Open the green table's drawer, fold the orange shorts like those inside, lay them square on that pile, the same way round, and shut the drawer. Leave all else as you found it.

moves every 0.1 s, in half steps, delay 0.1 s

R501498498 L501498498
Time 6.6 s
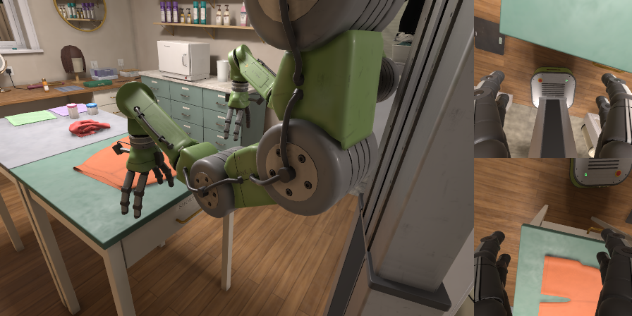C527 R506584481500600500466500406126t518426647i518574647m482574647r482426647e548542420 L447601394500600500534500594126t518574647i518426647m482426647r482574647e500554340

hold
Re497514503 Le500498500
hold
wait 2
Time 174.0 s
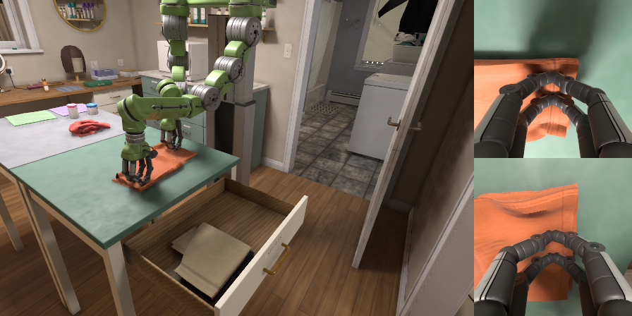C527 R434622518500600500551500586000t518495645i518504645m482504646r482495646e428575593 L420621444496600495449493414000t518503645i518494645m482495646r482504646e473561506

L494500493
hold
L500502500
hold
hold
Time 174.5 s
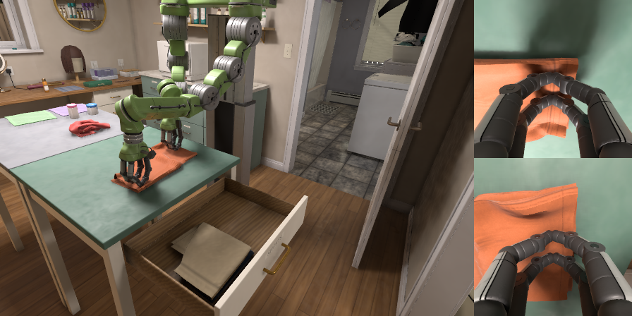C527 R434622518500600500551500586000t518495645i518504645m482504646r482495646e428575593 L419621443496600495449493414000t518503645i518494645m482495646r482504646e472560505

hold
hold
R501494504 L500490500
R501482504 L500480500
R500476502 L500476500
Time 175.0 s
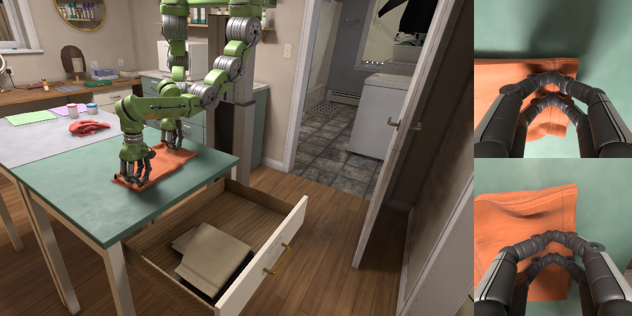C527 R434621518500600500551500586000t518495645i518504645m482504646r482495646e428575593 L419621443496600495449493414000t518503645i518494645m482495646r482504646e472560505

R500476502 L500476502
R496478499 L500476506500502500500
R488480493 L498478509
R475480484500504498500 L492478510502504500500
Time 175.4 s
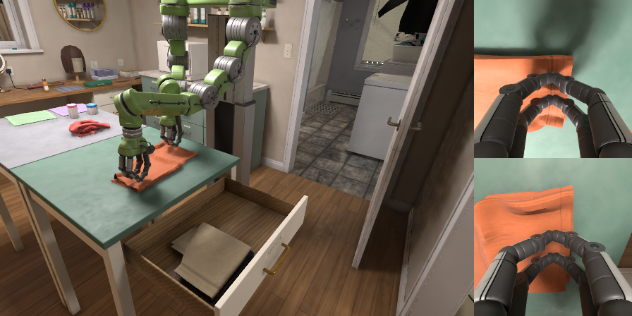C527 R434616518500600500551500586000t518495645i518504645m482504646r482496646e428574593 L419616443496600495449493414000t518503645i518494645m482495646r482504646e472559505

R464478472500506498500 L489480513502506500500r500459467
R454482464500506498500 L484482517504508499500
R444482456498506499500 L481482521504508499500
R434482451498510499500t500526483i500463472m500462471r500538471 L479480524504510499500t500475483i500537473m500539471r500462470
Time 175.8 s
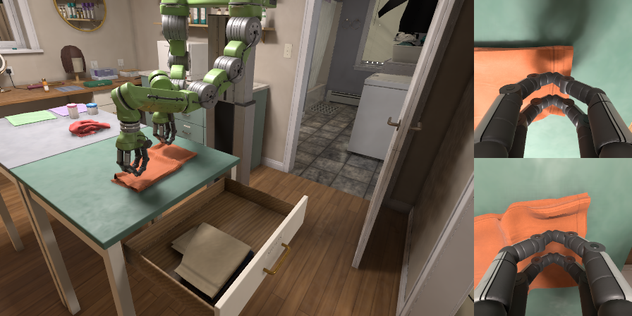C527 R426612512502600500554499584000t518495645i518504645m482504646r482496646e427571587 L417612445496600496445495416000t518503645i518494645m482495646r482504646e470558505

R426482444497512497500t500520488i500471480m500469479r500531479 L478484528506512500500t500481488i500529481m500531479r500469479
R418482438497512497500t500513493i500479488m500478487r500522487 L473484532506512500500t500488492i500520488m500522486r500478486
R419484440498510499500t500506496i500489494m500488493r500512493 L473486532506510500500t500495496i500511495m500513493r500488493
R448490464498506499500t500499499i500499499m500498498r500503498 L484492518504508499500t500501499i500501499m500503498r500498498
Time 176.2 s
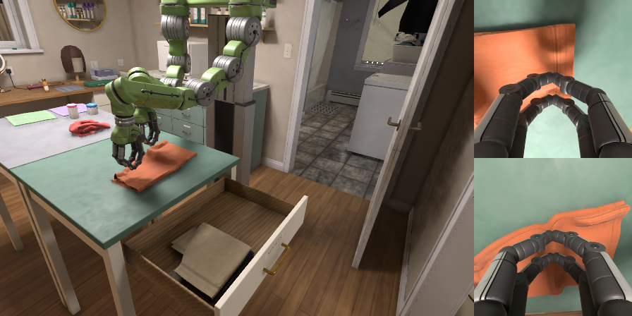C527 R411609500504600498561499579000t518495645i518505645m482505646r482495646e421568574 L411609451496600500439498421000t518504645i518494645m482495646r482505647e467556506

R481496488t500499499r500502498 L496496509t500501499i500500499m500503498
Lm500503498r500497498
Rm500497498 Lm500503498
L502498501i500501500
